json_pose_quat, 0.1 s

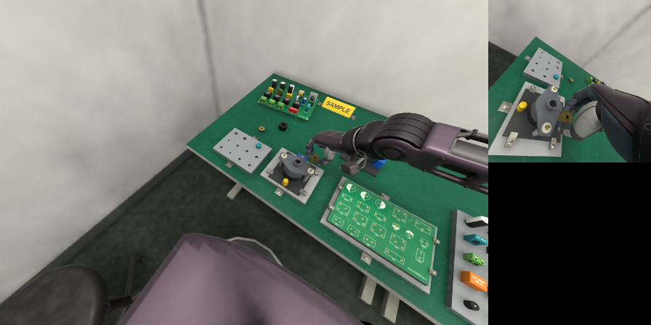R 437 -7 874, 1 1 -100, 49 87 1, 17, tips 13 23 104, 20 54 105, 6 53 105, -9 35 47, -18 35 43. Base. Camera 111 33 1254, 47 28 -84, 51 -86 0
{"arm": {"position": [0.437, -0.007, 0.874], "rotation": [0.003, 0.256, 0.967, 0.004], "gripper": 0.017, "thumb": [0.013, 0.023, 0.104], "index": [0.020, 0.054, 0.105], "middle": [0.006, 0.053, 0.105], "ring": [-0.009, 0.035, 0.047], "little": [-0.018, 0.035, 0.043]}, "base": [0.000, 0.000, 0.000]}

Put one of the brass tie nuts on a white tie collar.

{"arm": {"position": [0.422, -0.014, 0.863], "rotation": [-0.001, 0.235, 0.972, 0.001], "gripper": 0.002, "thumb": [0.014, 0.035, 0.102], "index": [0.019, 0.047, 0.103], "middle": [0.005, 0.048, 0.104]}}
